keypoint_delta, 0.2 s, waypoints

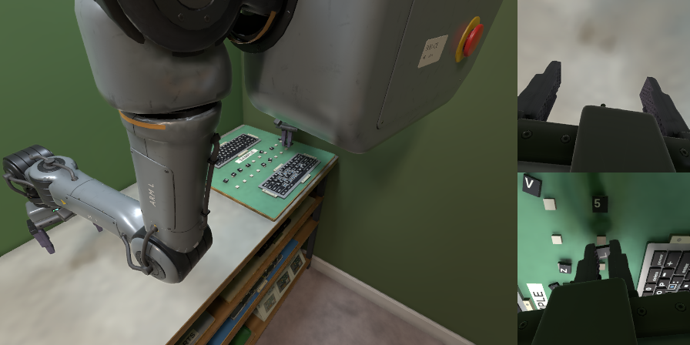R 124 557 995, 0 100 0, 91 0 -42, 15. L -453 502 431, 0 100 0, 76 0 65, 94. Base. Camera 606, 0 58 81, 100 0 0

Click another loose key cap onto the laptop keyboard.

R511495467506500498492500502 L500500499 B500500500
